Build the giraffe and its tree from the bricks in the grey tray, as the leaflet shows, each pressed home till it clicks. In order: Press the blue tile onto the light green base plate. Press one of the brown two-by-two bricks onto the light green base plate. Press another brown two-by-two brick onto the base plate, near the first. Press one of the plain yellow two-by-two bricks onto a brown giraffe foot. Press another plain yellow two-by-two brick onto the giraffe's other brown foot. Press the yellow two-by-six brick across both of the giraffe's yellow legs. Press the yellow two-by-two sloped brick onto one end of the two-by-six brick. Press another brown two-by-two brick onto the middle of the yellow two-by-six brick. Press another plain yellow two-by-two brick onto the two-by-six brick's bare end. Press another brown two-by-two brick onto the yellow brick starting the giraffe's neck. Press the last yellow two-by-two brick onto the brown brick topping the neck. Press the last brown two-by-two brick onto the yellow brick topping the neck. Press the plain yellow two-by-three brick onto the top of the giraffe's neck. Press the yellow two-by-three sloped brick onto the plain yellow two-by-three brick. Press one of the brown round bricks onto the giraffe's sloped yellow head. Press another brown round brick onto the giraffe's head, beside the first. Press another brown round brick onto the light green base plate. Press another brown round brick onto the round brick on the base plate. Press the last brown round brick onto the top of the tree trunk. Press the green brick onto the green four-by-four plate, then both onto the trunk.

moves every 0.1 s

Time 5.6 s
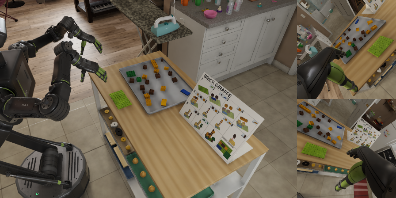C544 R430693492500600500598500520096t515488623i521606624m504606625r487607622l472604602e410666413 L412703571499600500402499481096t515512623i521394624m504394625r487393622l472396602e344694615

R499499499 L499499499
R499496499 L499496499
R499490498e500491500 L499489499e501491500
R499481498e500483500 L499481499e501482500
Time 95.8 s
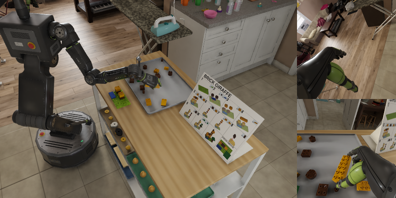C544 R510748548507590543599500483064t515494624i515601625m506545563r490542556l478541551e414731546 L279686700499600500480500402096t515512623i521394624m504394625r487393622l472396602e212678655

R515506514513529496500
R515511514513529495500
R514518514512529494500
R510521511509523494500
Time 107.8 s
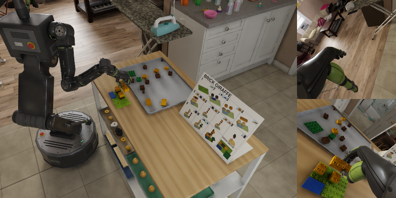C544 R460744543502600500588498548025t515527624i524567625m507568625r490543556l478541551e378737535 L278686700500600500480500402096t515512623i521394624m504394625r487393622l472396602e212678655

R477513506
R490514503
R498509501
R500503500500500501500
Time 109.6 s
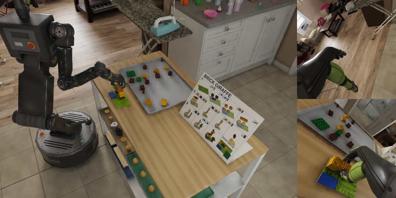C544 R454752545501600501589498545025t515527624i524567625m507568625r490543556l478541551e370741544 L278687700500600500480499402096t515512623i521394624m504394625r487393622l472396602e212678655

R502500501499501502500
R501500501499500501500e503502503
R499500501500499498500e500504509
R498500499501500497500e498505512
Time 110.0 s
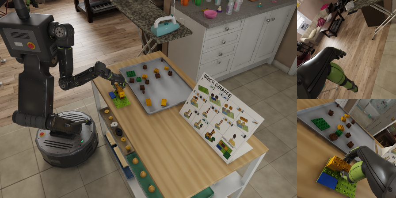C544 R454752545501600501589498545025t515527624i524567625m507568625r490543556l478541551e371742546 L278686700500600500480500402096t515512623i521394624m504394625r487393622l472396602e212678655

R498501498502501497500e499504511
R501501499501500500500
R503501500500499504500
R503501502498500504500
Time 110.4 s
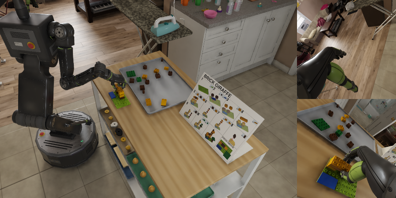C544 R454752545500600502589499545025t516527624i524567625m507568625r490543556l478541551e373743547 L278687700500600500480499402096t515512623i521394624m504394625r487393622l472396602e212678655

R502501502497501502500
R500501501499500500500
R499501500501499498500
R499504499
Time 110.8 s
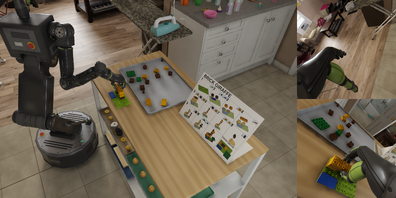C544 R454752545502600501589498545025t516527624i524567625m507568625r490543556l478541551e372743547 L278686700500600500480499402096t515512623i521394624m504394625r487393622l472396602e212678655

R500505500
R500506500
hold
hold
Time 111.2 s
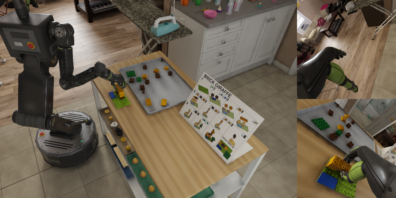C544 R454752545502600501589498545025t516527624i524567625m507568625r490543556l478541551e372743547 L278687700500600500480500402096t515512623i521394624m504394625r487393622l472396602e212678655

R500507500e500503508
R500509500e501504512
R500510500e499503509
R500511500
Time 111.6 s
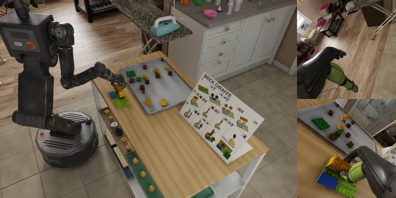C544 R454753545503600501589497545025t516527624i524567625m507567625r490543556l478541551e373744550 L278687700500600499480499402096t515512623i521394624m504394625r487393622l472396602e212678655

hold
hold
R500511499503500503500
R501512499505500504500
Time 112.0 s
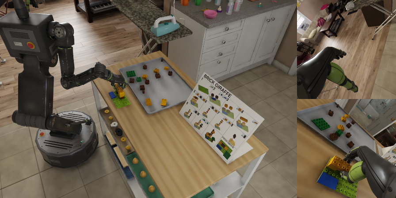C544 R454753545501600503589497545025t516527624i524567625m507567624r490543556l478541551e373744550 L278687700500600500480499402096t515512623i521394624m504394625r487393622l472396602e212678655

R500512499504500503500
hold
hold
R500507500t502524493i498488497m499489497
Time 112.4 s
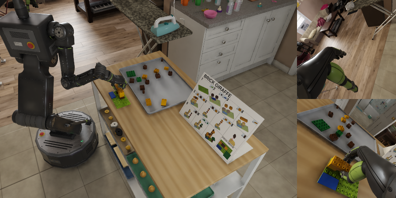C544 R454754545501600506589497545025t516527624i524567625m507567624r490543556l478541551e374744550 L278687700500600500480499402096t515512623i521394624m504394625r487393622l472396602e212678655

R500504500t501508498i499496499m500496499
R500502500t500499500i500501500m500501500
R499499499t500497500i500503500m500503500
R499498500t500496500i500505500m500505500
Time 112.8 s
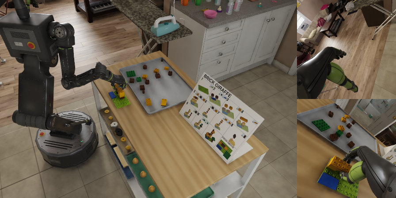C544 R454753545499600506589498545031t515524624i524570625m507570625r490543556l478541551e374744549 L278686700500600500480500402096t515512623i521394624m504394625r487393622l472396602e212678655

R501496500t500493500i500507500m500507500r500498504l500500503
R504486502t500495500i500504500m500505500r500499503l500499503
R509477505500501500500t500498500m500502501r500498507l501498506
R526480514500504500500r500500504l500499504
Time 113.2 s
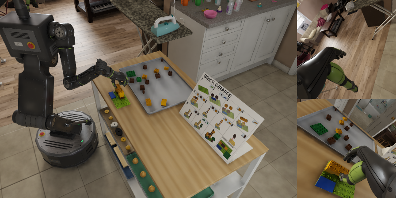C544 R457747546499600506590498543041t515519624i524575625m507575625r490541561l478540556e378743547 L278686700500600500480500402096t515512623i521394624m504394625r487393622l472396602e212678655

R544488523500507500500t500499500i500501500m500501500r500500504e542498507
R554494528499509500500m500501500r500500502l500500502e546498514
R557498530498512500500r500500502
R557501533499514500500
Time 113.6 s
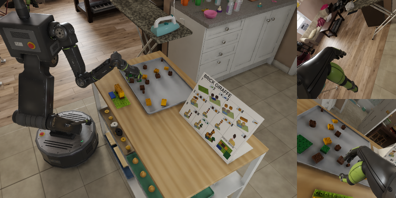C544 R477745557499600505595499532043t515518624i524575625m507576625r490541564l478540558e397741551 L278686700500600500480499402096t515512623i521394624m504394625r487393622l472396602e212678655

R555502535499514499500r500499501l501500501
R552502538498515499500r500499501
R550502541498516499500r500499501
R548503545498516499500
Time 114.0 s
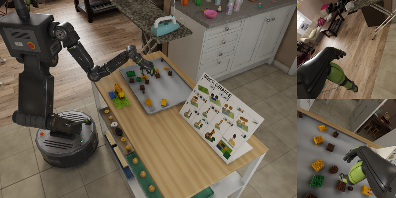C544 R504746576499600503600500506043t515518624i524576625m507576625r490540566l479540559e414737563 L279686700500600500480499402096t515512623i521394624m504394625r487393622l472396602e212678655

R544504548498516499500
R540505551499516499500
R537505553499515499500
R535506554499513499500
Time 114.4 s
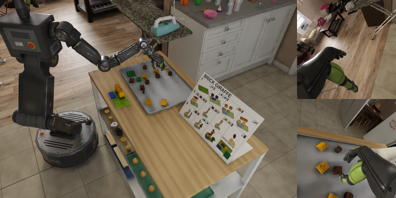C544 R522749598499600501599501483043t515518624i524576625m507576625r490540566l479540559e428729579 L279687700499600500480499402096t515512623i521394624m504394625r487393622l472396602e212678655

R533506554499511499500
R528507548499509499500
R523507539500506499500
R514508526500503499500
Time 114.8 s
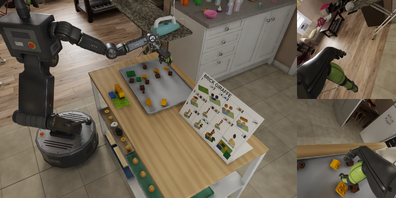C544 R534752617499600500596501471043t515518624i524576625m507576625r490540566l479540559e439714595 L279687700499600499480499402096t515512623i521394624m504394625r487393622l472396602e212678655

R507508514
R502505506501500499500
hold
hold
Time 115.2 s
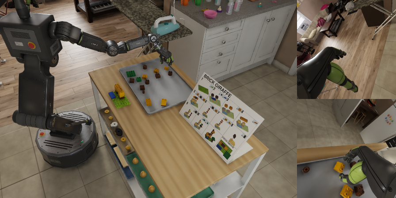C544 R535754619500600500596500471043t515518624i524576625m507576625r490540566l479540559e440711598 L279686700499600500480499402096t515512623i521394624m504394625r487393622l472396602e212678655

hold
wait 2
R498498499
R497498499
hold
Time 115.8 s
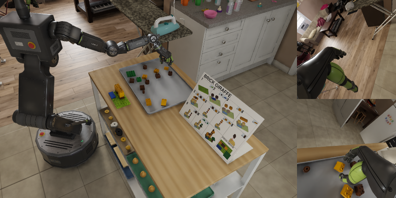C544 R535754619500600500596500471043t515518624i524576625m507576625r490540566l479540559e440711597 L279687700499600499480499402096t515512623i521394624m504394625r487393622l472396602e212678655

hold
hold
R502505499
R504512498500501500500
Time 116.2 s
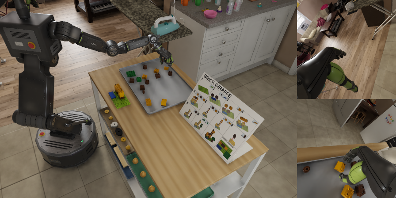C544 R536757619500600500596500471043t515518624i524576625m507576625r490540566l479540559e440711598 L279687700500600499480499402096t515512623i521394624m504394625r487393622l472396602e212678655

R502515498
R500515499t500505500i500494500m500494500
R499510499t500512500i500488500m500488500
R499505499i500488500m500488500
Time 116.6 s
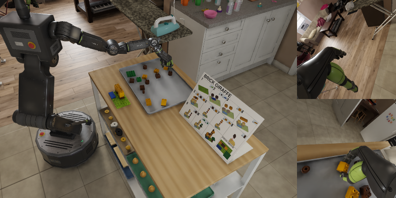C544 R536762619500600500595500470032t515522624i524570625m507570625r490540566l479540559e441709598 L279687700499600499480499402096t515512623i521394624m504394625r487393622l472396602e212678655

Rt500509500i500495500m500495500
Rt500504499i499498499m499498499
Rt501514496i499493498m499493497r500500498l500500498
R498499499t502524492i498488496m499488495r500500497
R498486499t503526492i498487496m500487495l501500497
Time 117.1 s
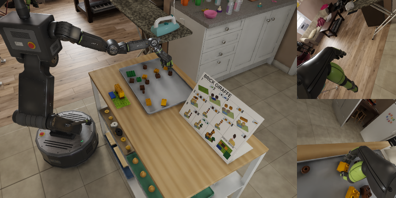C544 R536763619500600500595500470026t515526624i524567626m506567625r490540564l479540558e441709598 L279687700499600499480499402096t515512623i521394624m504394625r487393622l472396602e212678655

R496473496500499500500t502526491i498485495m500486494r500500497
R489469486500497499500r500500497l501501498
R480472475500495500500r500500497l500500498
R474475465500493500500i498486496m499486495r500500497l500500498
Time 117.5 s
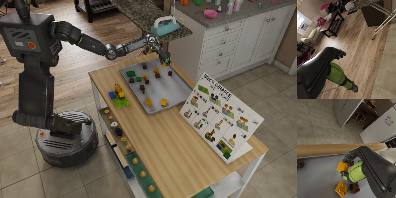C544 R532751613501600500597499474026t515526624i524566625m507567625r490540561l479540555e437717592 L279687700499600499480499402096t515512623i521394624m504394625r487393622l472396602e212678655

R468479456500491501500
R462483449500488501500r500501497l500501498
R459485446500486501500
R456486447500485501500
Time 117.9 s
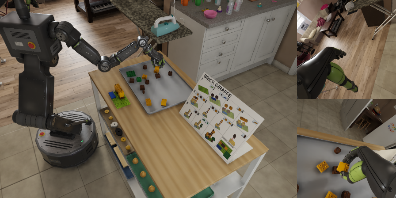C544 R516744593501600500600499491026t515526624i524566625m507567626r491541557l479541552e426730576 L279686700499600499480499402096t515512623i521394624m504394625r487393622l472396602e212678655

R453488451500484501500t503526491r499501499l500501499
R449490454500484501500
R446492457501484501500
R443494461501484501500r500502499l500500499
